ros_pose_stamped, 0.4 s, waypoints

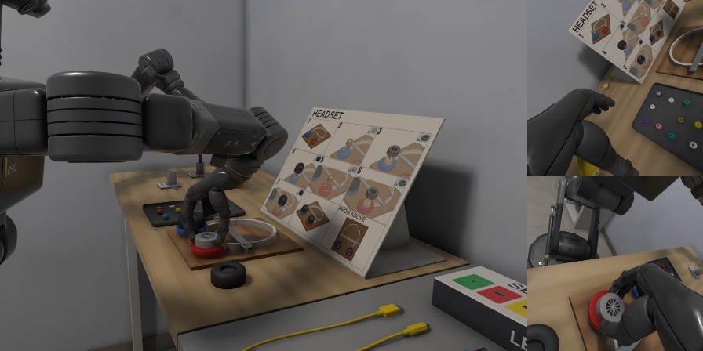R 463 -118 44, 0 0 -100, -82 58 0, 40, tips 16 19 124, 24 74 125, 6 74 125, -10 43 56, -22 42 51. L 436 274 180, 0 -1 -100, -96 27 0, 96, tips 15 12 123, 21 -106 124, 4 -106 125, -13 -107 122, -28 -104 102. Base. Camera 461 -853 315, 14 97 -21, 99 -14 0
right_pose: {position: {x: 0.4632, y: -0.1181, z: 0.0440}, orientation: {x: -0.461, y: 0.888, z: 0.001, w: 0.003}}
right_gripper: {position: 0.0397}
right_thumb: {thumb_x: 0.0160, thumb_y: 0.0193, thumb_z: 0.1243}
right_index: {index_x: 0.0237, index_y: 0.0738, index_z: 0.1253}
right_middle: {middle_x: 0.0061, middle_y: 0.0742, middle_z: 0.1251}
right_ring: {ring_x: -0.0098, ring_y: 0.0431, ring_z: 0.0562}
right_little: {little_x: -0.0218, little_y: 0.0420, little_z: 0.0511}
left_pose: {position: {x: 0.4361, y: 0.2737, z: 0.1804}, orientation: {x: 0.603, y: -0.797, z: 0.002, w: 0.002}}
left_gripper: {position: 0.0960}
left_thumb: {thumb_x: 0.0151, thumb_y: 0.0120, thumb_z: 0.1231}
left_index: {index_x: 0.0211, index_y: -0.1057, index_z: 0.1242}
left_middle: {middle_x: 0.0040, middle_y: -0.1062, middle_z: 0.1253}
left_ring: {ring_x: -0.0125, ring_y: -0.1069, ring_z: 0.1215}
left_little: {little_x: -0.0281, little_y: -0.1044, little_z: 0.1022}
base: {forward: 0.0000, left: 0.0000, turn_left: 0.000}

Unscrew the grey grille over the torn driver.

right_pose: {position: {x: 0.4633, y: -0.1171, z: 0.0442}, orientation: {x: -0.734, y: 0.679, z: -0.001, w: -0.003}}
right_gripper: {position: 0.0260}
right_thumb: {thumb_x: 0.0163, thumb_y: 0.0232, thumb_z: 0.1243}
right_index: {index_x: 0.0237, index_y: 0.0718, index_z: 0.1253}
right_middle: {middle_x: 0.0062, middle_y: 0.0721, middle_z: 0.1251}
right_ring: {ring_x: -0.0100, ring_y: 0.0426, ring_z: 0.0558}
right_little: {little_x: -0.0215, little_y: 0.0420, little_z: 0.0510}
left_pose: {position: {x: 0.4354, y: 0.2740, z: 0.1809}, orientation: {x: 0.603, y: -0.798, z: 0.003, w: 0.002}}
base: {forward: -0.0004, left: -0.0005, turn_left: 0.000}
